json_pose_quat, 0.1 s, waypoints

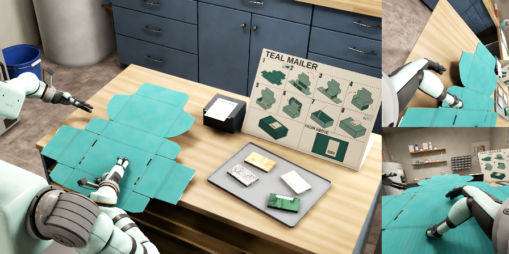R 457 -9 14, 46 73 -50, 89 -33 32, 81, tips 15 -11 102, 18 88 103, 3 95 101. L 632 213 81, 0 -99 -16, -71 -12 70, 80, tips 13 7 104, 18 -85 105, 4 -86 105. Base. Camera -513 -867 1178, 68 39 -62, 48 -88 -2
{"right": {"position": [0.457, -0.009, 0.014], "rotation": [0.154, -0.665, -0.556, -0.474], "gripper": 0.081, "thumb": [0.015, -0.011, 0.102], "index": [0.018, 0.088, 0.103], "middle": [0.003, 0.095, 0.101]}, "left": {"position": [0.632, 0.213, 0.081], "rotation": [0.597, 0.704, -0.292, 0.249], "gripper": 0.080, "thumb": [0.013, 0.007, 0.104], "index": [0.018, -0.085, 0.105], "middle": [0.004, -0.086, 0.105]}, "base": [0.000, 0.000, 0.000]}

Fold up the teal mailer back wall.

{"right": {"rotation": [0.130, -0.645, -0.562, -0.501], "thumb": [0.014, -0.020, 0.098], "index": [0.018, 0.098, 0.099], "middle": [0.003, 0.099, 0.100]}, "left": {"position": [0.642, 0.196, 0.071], "rotation": [0.590, 0.708, -0.293, 0.253], "gripper": 0.081}}
